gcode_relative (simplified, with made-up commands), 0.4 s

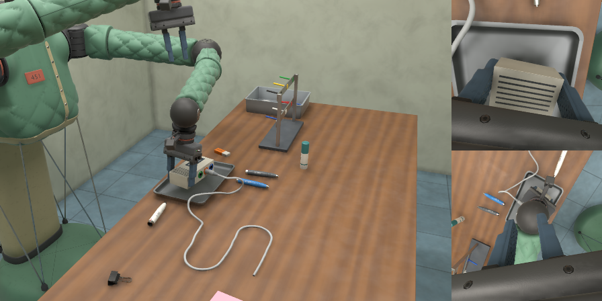R 791 -107 1233, 18 -7 -98, -74 -66 -9, 26. L 771 -101 850, -2 -17 -98, -99 13 0, 70. Camera 1409 -1085 1530, -39 80 -45, 90 44 -1

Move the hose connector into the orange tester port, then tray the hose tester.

T1 G91 G1 X-6.8 Y-82.6 Z0.1
T2 G91 G1 X-0.5 Y-0.6 Z-21.3 A0.3 B-0.3 C-0.5 S59.6
